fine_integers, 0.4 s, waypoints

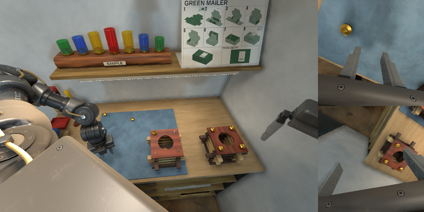R 404 -156 468, 0 0 -100, 19 98 0, 110. L 230 434 94, 0 0 -100, 82 -57 0, 36. Base. Head 32 46. Camera 119 43 761, 59 37 -72, 53 -85 0
40395,-15628,46807,-3076,-31262,-31,11000,23048,43367,9446,27778,14605,34,3644,0,0,0,5547,8000

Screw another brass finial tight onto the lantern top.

40378,-15639,46804,-3077,-31268,-25,11000,18622,47399,6288,26178,17336,30,3644,0,3,-4,5544,8000
